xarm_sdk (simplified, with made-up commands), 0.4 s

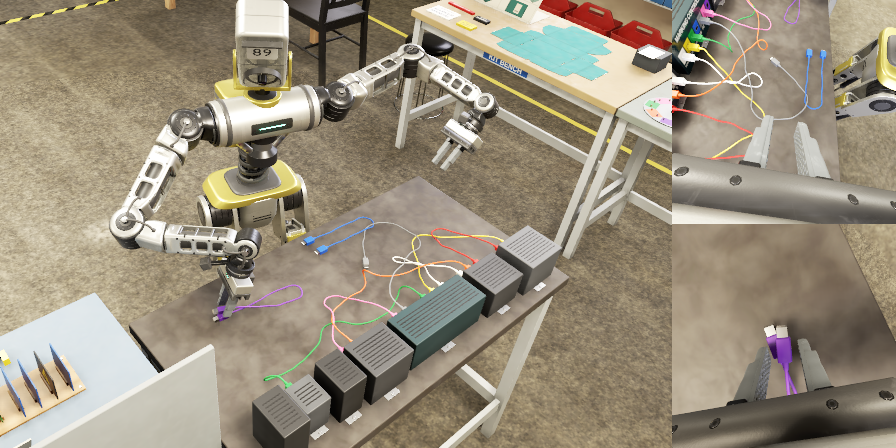R 394 -243 30, 0 -31 -95, -100 1 0, 33. L 278 459 228, 13 -69 -71, -98 -17 -1, 26. Base. Camera 1480 -573 1289, -66 38 -65, 45 89 8
right.set_servo_cartesian([394.1, -242.7, 30.1, -179.9, -18.1, -90.5])
right.set_gripper_position(253)
left.set_servo_cartesian([277.8, 458.8, 228.0, -179.1, -44.9, -80.7])
left.set_gripper_position(199)
base.move(0.0, 0.0, 0.0)

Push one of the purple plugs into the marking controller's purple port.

right.set_servo_cartesian([394.1, -242.6, 30.3, -179.8, -18.1, -90.4])
right.set_gripper_position(0)
